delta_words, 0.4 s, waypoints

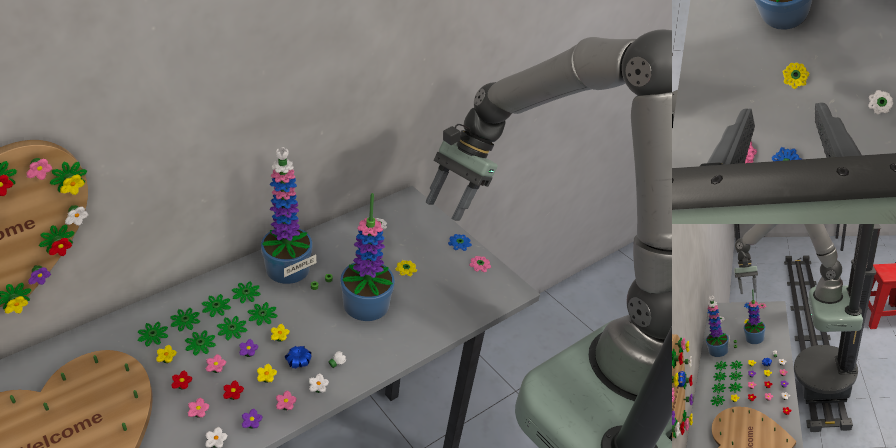R 226 910 1087, -37 86 -35, -69 0 72, 57. Camera 1050, 1 66 75, 100 -1 0

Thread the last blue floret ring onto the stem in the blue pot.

R right 52 down 93 away 41 tipnear 10 tipleft 10
